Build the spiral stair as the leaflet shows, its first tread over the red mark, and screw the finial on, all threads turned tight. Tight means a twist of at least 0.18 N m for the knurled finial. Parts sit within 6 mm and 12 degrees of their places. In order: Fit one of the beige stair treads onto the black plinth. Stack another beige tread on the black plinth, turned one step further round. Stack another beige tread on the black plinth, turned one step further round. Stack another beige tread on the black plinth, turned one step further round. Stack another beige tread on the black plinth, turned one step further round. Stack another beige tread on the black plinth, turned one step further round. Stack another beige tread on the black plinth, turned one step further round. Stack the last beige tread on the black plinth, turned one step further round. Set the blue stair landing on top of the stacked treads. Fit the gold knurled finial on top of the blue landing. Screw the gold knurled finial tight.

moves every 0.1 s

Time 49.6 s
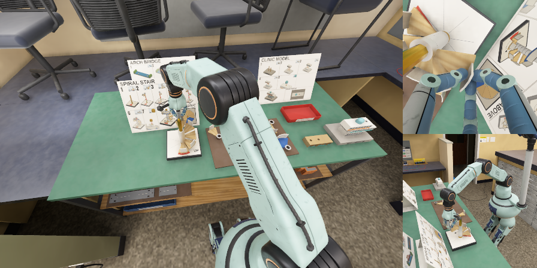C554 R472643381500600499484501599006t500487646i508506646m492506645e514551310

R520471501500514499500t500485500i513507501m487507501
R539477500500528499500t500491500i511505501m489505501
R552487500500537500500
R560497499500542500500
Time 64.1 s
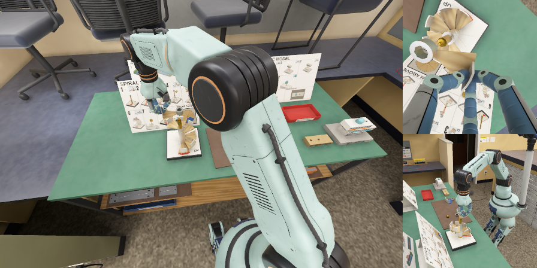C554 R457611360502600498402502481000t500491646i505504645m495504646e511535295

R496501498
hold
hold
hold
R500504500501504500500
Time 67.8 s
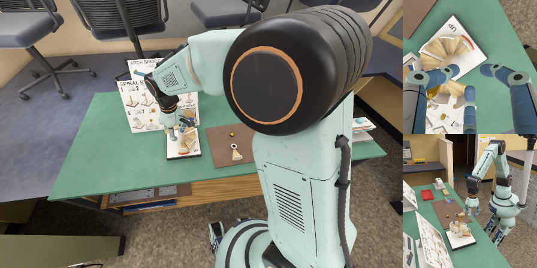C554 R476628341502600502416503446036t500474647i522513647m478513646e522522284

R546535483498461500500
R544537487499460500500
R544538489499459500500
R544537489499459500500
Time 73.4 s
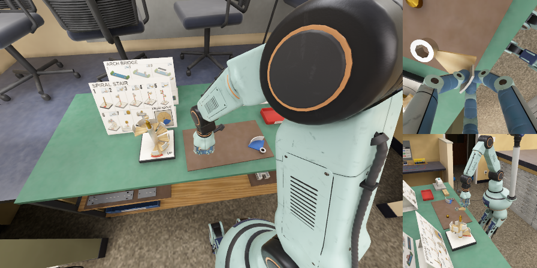C554 R501647333500600501505501400000t500492646i505505645m495505645e532519284

R446464508499515500500
R445464507499516500500
R446464507500516500500
R447464507501515501500
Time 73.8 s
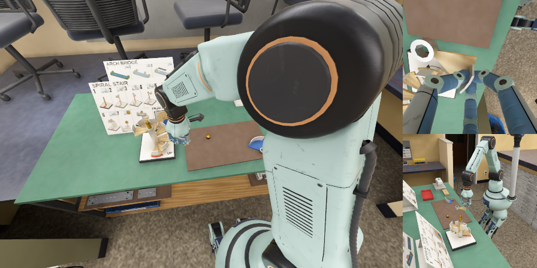C554 R477630336501600501480501402000t500492646i505505645m495505645e525519281

R447464507500515501500
R447465508500515501500
R445467508500516501500
R443469508500517500500
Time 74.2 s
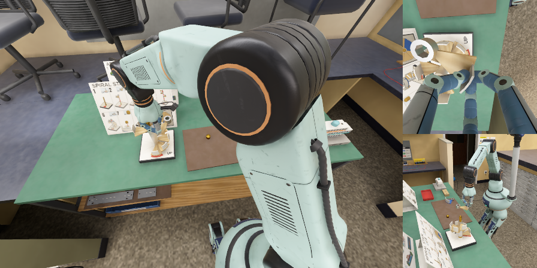C554 R452614339501600501457502410000t500492646i505505645m495505645e515524282

R441478508501517500500
R441488508501516501500
R450498507501514501500
R463504506501511501500
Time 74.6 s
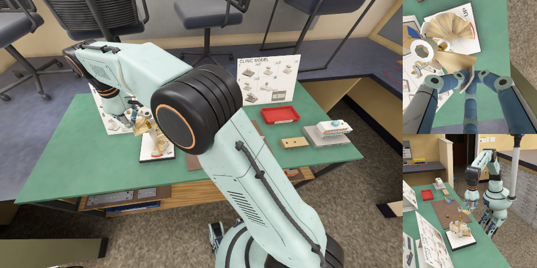C554 R430610342502600502437503422000t500492646i505505645m495505645e499538287

R481504503
R495502501
hold
hold
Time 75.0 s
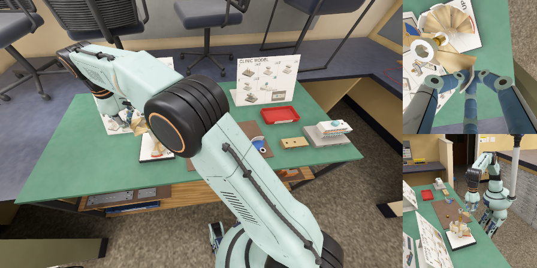C554 R426611343501600503435503424000t500492646i505505645m495505645e495543288

hold
hold
R501505500499497499500
R503509499499495498500
R502509499499494498500
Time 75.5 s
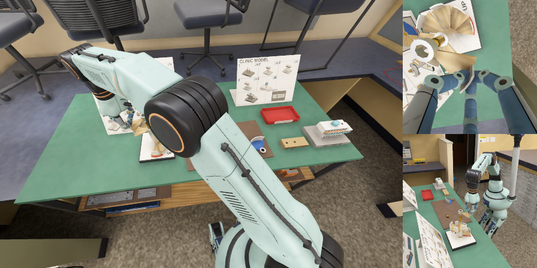C554 R427613343502600502439503421000t500492646i505505645m495505645e495543289

R502507499499495499500
R501509500
R500511500
R500513500
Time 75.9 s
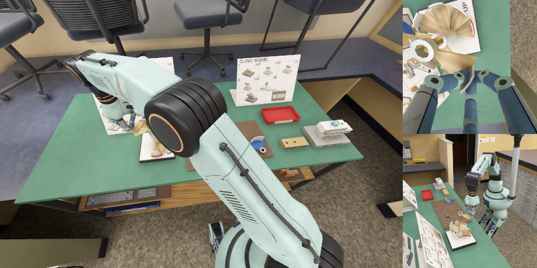C554 R427617342503600501442502418000t500492646i505505645m495505645e494544289

R500512500
R500510500
R500510500
R501512501
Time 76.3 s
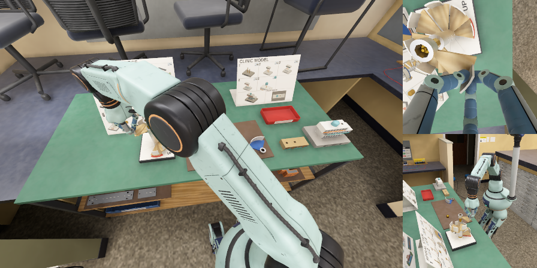C554 R427622343503600501442503419000t500492646i505505645m495505645e494545290

R502514501499500501500
R501517501
R500518501501499499500
R500512501
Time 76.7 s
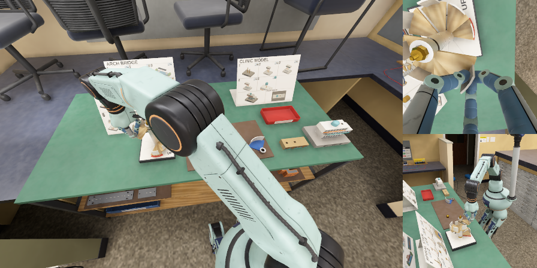C554 R428629343503600501443502418000t500492646i505505645m495505645e493547291

hold
R501500500
hold
Rt500518489i479486483m520487484
Rt500506497i492495496m507495496
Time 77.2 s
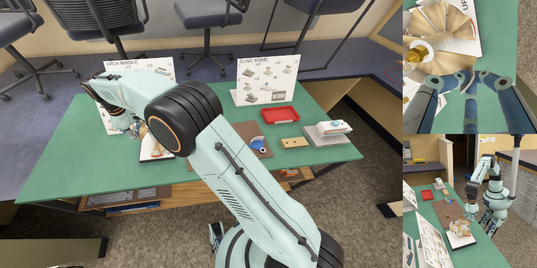C554 R428630343503600501443503418000t500492646i505505645m495505645e493547291

R500500500t500499500i501500500m499500500
R499500499t500497500i502501500m498501500
R499498499t500495499i504502499m496502499
R499485499t500484499i514507500m487506500
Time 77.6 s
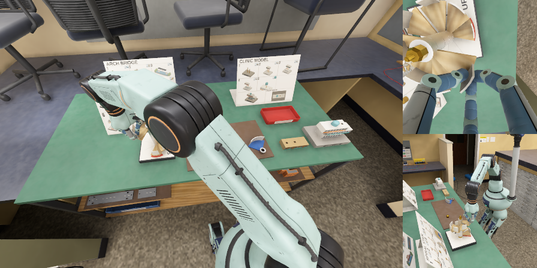C554 R428630342503600501443503418006t500488646i508507646m492507645e493547290

R503473499500502500500t500484500i514506501m487506501
R521475502500509500500t500490501m489505501
R541486506500517500500
R554497509500522500500
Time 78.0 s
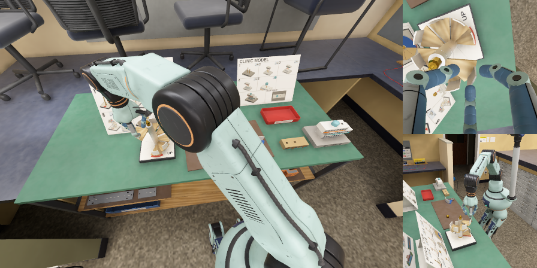C554 R437621343503600501432503427034t500474646i521513647m479513646e501538289

R559507510500525500500i501500500
R561513510500526500500i501500500
R561514510501525500500
R561515510501525500500
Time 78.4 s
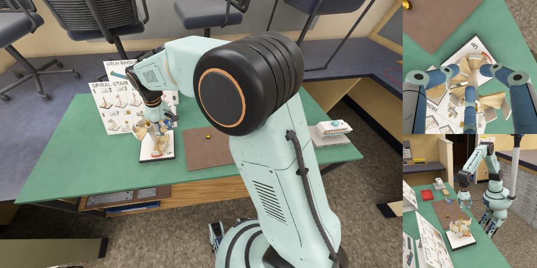C554 R463625348502600501409502458036t500474647i522513647m478513646e516527288

R562516510500525500500
R559517510500525500500
R559518510500525500500
R560519510500525500500
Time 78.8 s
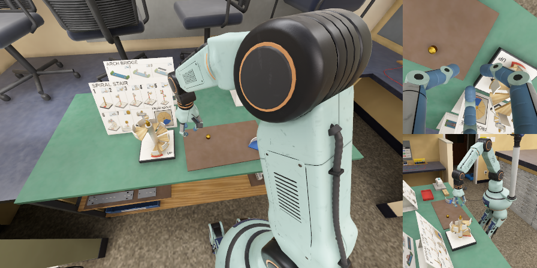C554 R490633352501600500400501495036t500474647i522513647m478513646e527523289

R559518510500524500500
R560518510500525499500
R561519510501525499500
R561519510501525500500
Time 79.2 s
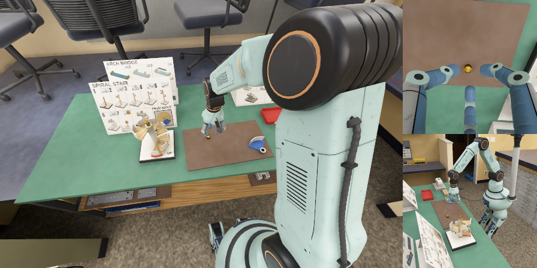C554 R517641356501600500406501533036t500474647i522513647m478513646e537523292

R559518510500525500500
R559519510500525499500
R559519510500524499500
R560519510500525500500
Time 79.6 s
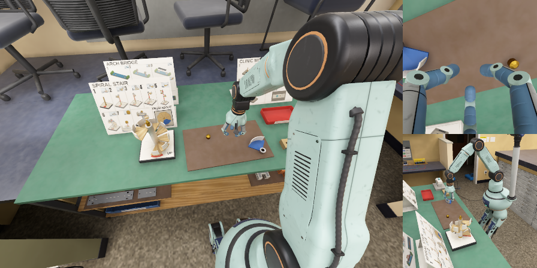C554 R544650360500600500425500566036t500474647i522513647m478513646e547526298

R559518510500524500500
R560518510500525500500
R557518510500524499500
R547515508501519499500
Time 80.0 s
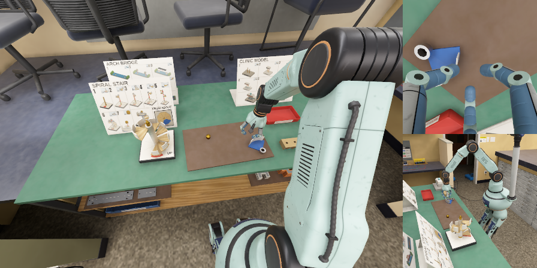C554 R570658364499600499454500589036t500474647i522513647m478513646e559532305

R534511506501514499500
R518506503500508499500
hold
hold
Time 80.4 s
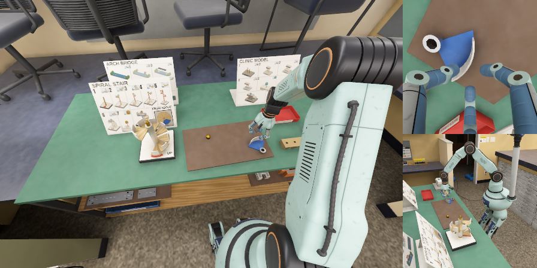C554 R579661366500600500467500594036t500474647i522513647m478513646e563535307

hold
R500511498500498500500t500505500i495497500m503497501
R500522497
R499525498500499500500t500505500i495497500m504497500
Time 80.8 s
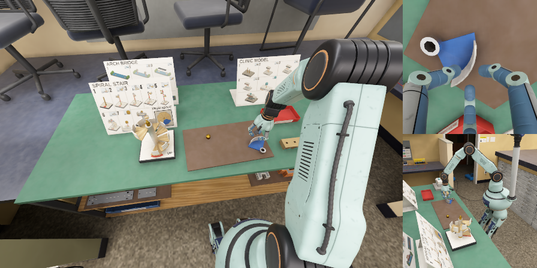C554 R579666365500600500465500594029t500477647i519511647m480511647e564538310

R499522499t500505500i495497500m505497500
R500514500t500505500i495497500m505497500
Rt500505500i495497500m505497500
Rt500505500i495497500m506497500
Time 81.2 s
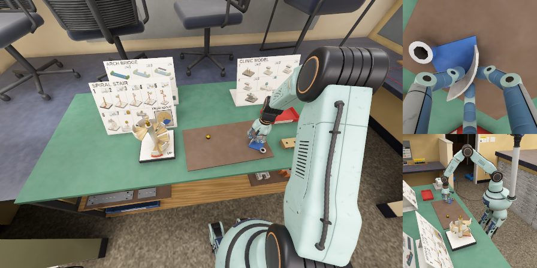C554 R579672365500600500465500594017t500483647i513508647m485508647e564541312

Rt500505500i495497500m506497500
Rt500505500i495497500m506497500
Rt500505500i494497499m506497499
Ri494496499m506497499
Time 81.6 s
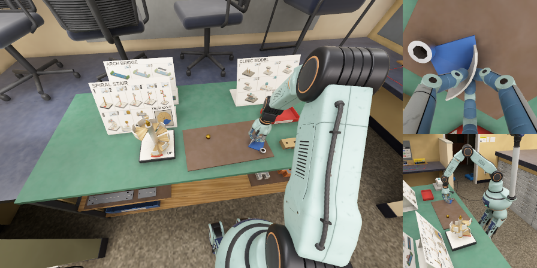C554 R579672365500600500465500594005t500489647i508505648m491505648e564541312

Rt500505497i493495496m507495496
Rt500515491i482488487m517488487
R500498500t500523484i473483475m526483476
R500485500t500524483i471483473m528483474
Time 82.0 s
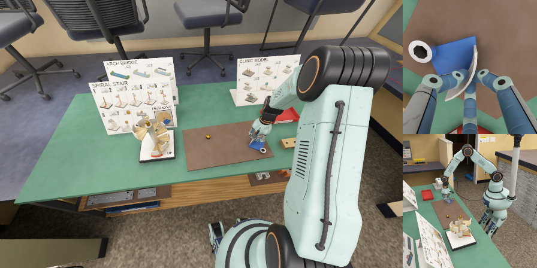C554 R579671365500600500465500594000t500491646i505504646m495504646e564541312

R498470499501498500500t500524484m528483475
R487458497500490500500i472483475
R474452495500481500500
R458459492500470500500
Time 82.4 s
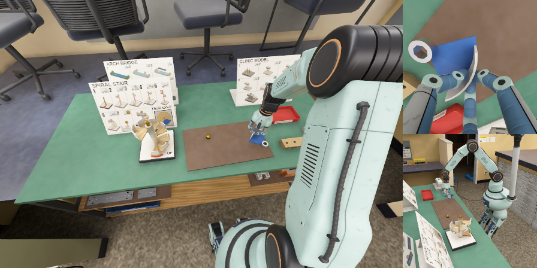C554 R571652363500600501446499584000t500491646i505504646m495504646e560530303

R447469490500461500500
R443473489500458500500
R443473489500458500500
R441473488500457500500
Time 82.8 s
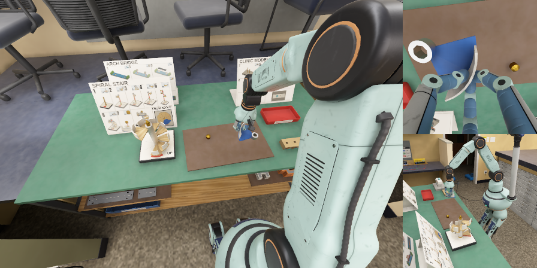C554 R545640359500600501406500535000t500491646i505504646m495504646e549522293

R441473488500457500500
R442473489500458500500
R443473489500458500500
R443473489499458500500
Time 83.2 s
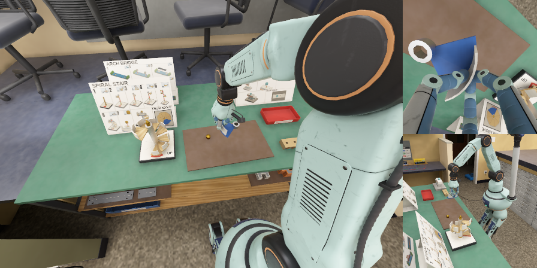C554 R520628354501600502404501472000t500491646i505504646m495504646e541517284

R443473489500458500500
R442473489500457500500
R442474489500458500500
R442475489500458500500
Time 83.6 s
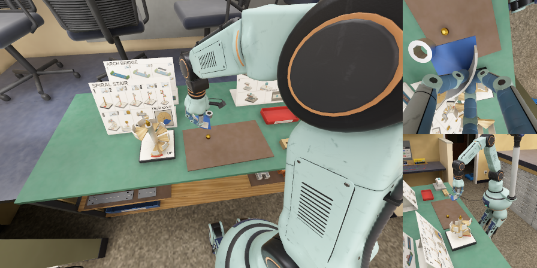C554 R494616349501600502441502419000t500491646i505504646m495504646e535516280

R442477489500457500500
R440480489500456500500
R439485489500455499500
R438494488500455499500
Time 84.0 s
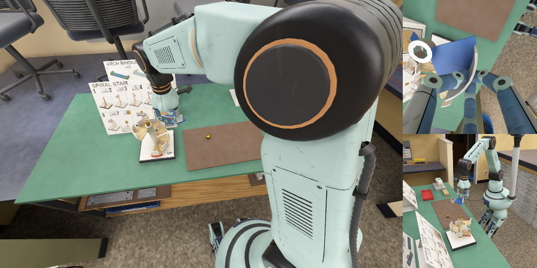C554 R467608344501600503506502400000t500491646i505504646m495504646e524519280

R440501488500456500500
R451503491500464500500
R465503493501474500500
R482503497501486501500
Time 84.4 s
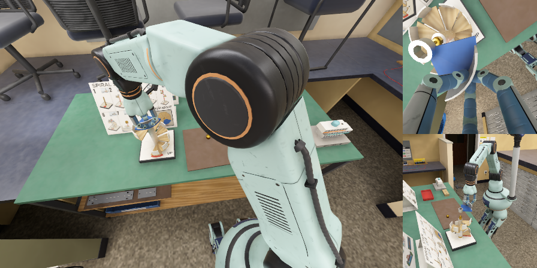C554 R448609340501600503552502415000t500491646i505504646m495504646e512526283

hold
hold
hold
R503509501498502500500
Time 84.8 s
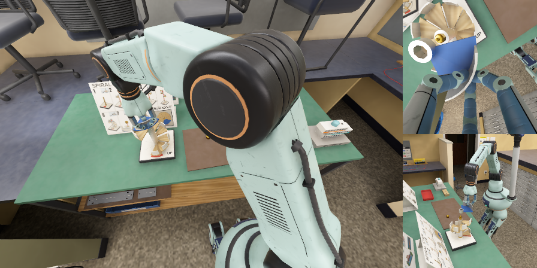C554 R448610340500600503553502415000t500491646i505504646m495504646e511526283

R505518502497503500500
R504519503
R502515501
R501512500500501500500
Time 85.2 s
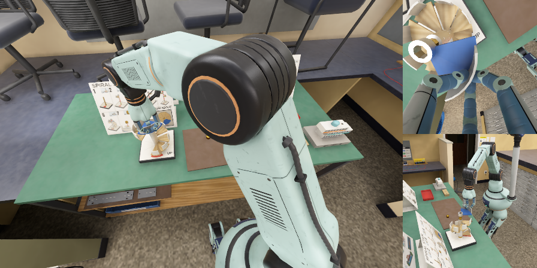C554 R449618341501600501551500414000t500491646i505504646m495504646e511528285

R501511500
R500511500
R500510500
R501511501500498500500
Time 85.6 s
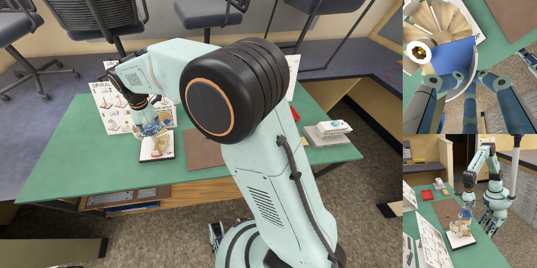C554 R449623341501600500551500414000t500491646i505504646m495504646e510529286

R501511503500496500500
R501506502
hold
hold
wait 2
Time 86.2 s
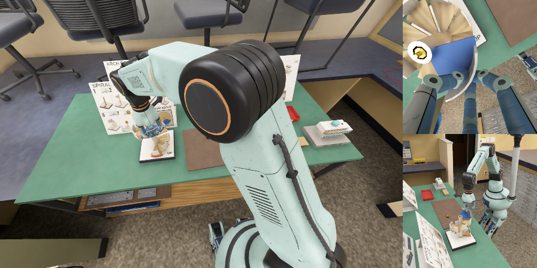C554 R450625342501600500554500416000t500491646i505504646m495504646e509530287

R500501500t500518489i478486482m522487482
Rt500506497i492495495m508495495
Rt500499500i501500500m499500500
Rt500497500i502501500m498501500
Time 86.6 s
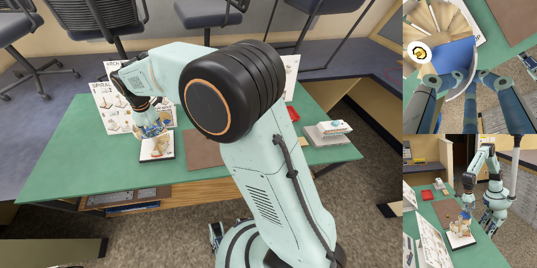C554 R450625342501600500554500416003t500489646i506505647m493505646e509530287

Rt500496500i504502500m496502500
Rt500483500i515508500m485508500
Rt500483500i517509500m481510500
Rt500489500i513507500m487507500
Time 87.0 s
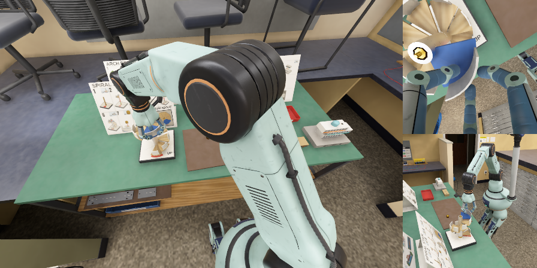C554 R450625342501600500554500416035t500473646i520512646m479513646e509530287

Rt500497500m494503500
Ri502501500
Ri501500500
R500500499
R501497498
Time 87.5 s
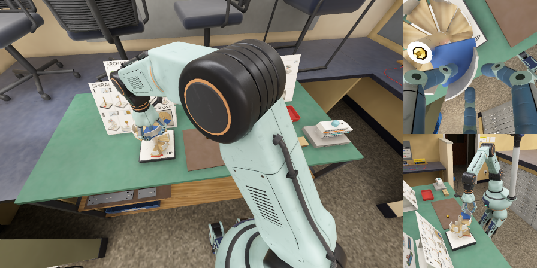C554 R450625341501600500554500416040t500472646i524514646m476514646e509530287

R501485498
R504473500
R520471509500504500500
R537481518500509500500
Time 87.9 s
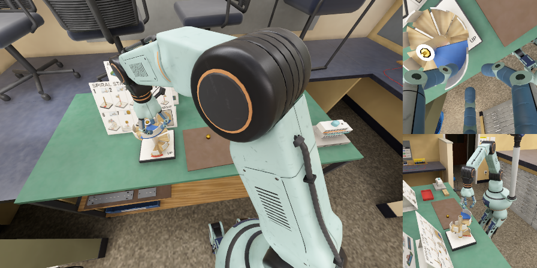C554 R456615344500600501550500413040t500472646i524514646m476514646e514526285

R546501524500511500500
R548521525500511500500
R546535524500511500500
R543541522500510500500
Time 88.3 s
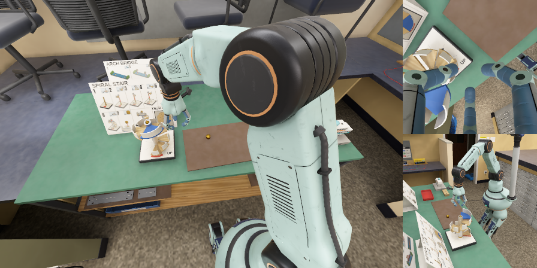C554 R477625354500600500535500406040t500472646i524514646m476514646e522525289

R541543521500510499500
R540544521500510499500
R541545521500510500500
R541545521501510500500
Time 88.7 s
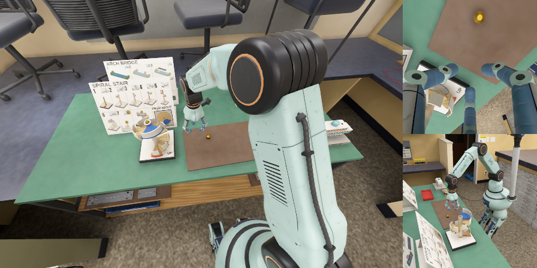C554 R495645363500600499520499402040t500472646i524514646m476514646e526531298

R540544520501509500500
R538542519501509500500
R531534516501507500500
R522525512501505500500
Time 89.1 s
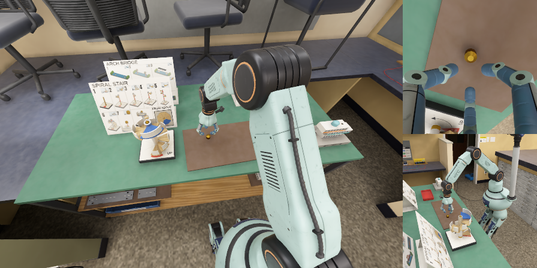C554 R510662371499600499508500400040t500472646i524514646m476514646e530540309

R512513506501503499500
hold
hold
R499500500500500500500
